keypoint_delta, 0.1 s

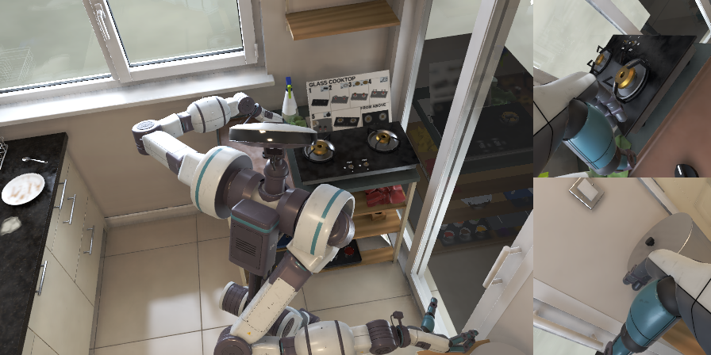R 477 1410 628, 71 17 68, 67 12 -73, 119, tips 21 -14 152, 30 130 154, 6 130 155. L -69 1500 1623, 10 96 28, -99 5 16, 50, tips 21 -23 154, 30 -93 155, 6 -94 155. Base. Camera 1660, -6 74 67, 100 8 0

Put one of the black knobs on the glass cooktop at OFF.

R500500500t500500500i500500500m500500500 L490518504495498505499505481t500500500i500500500m500500500 B500500500
